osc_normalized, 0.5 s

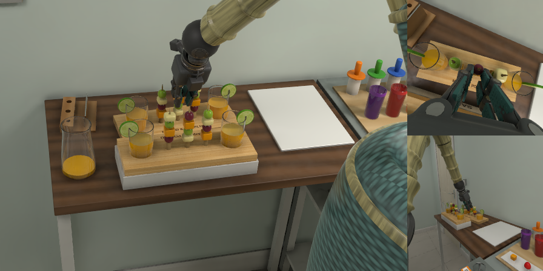R 746 -17 112, 41 -12 -91, -29 -96 -1, 17. Base. Camera -300 770 955, 62 -51 -59, -60 -80 7

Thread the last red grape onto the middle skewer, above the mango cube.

[0.001, 0.002, 0.046, -0.005, -0.005, 0.001, 0.46, 0.000, 0.000, 0.000]
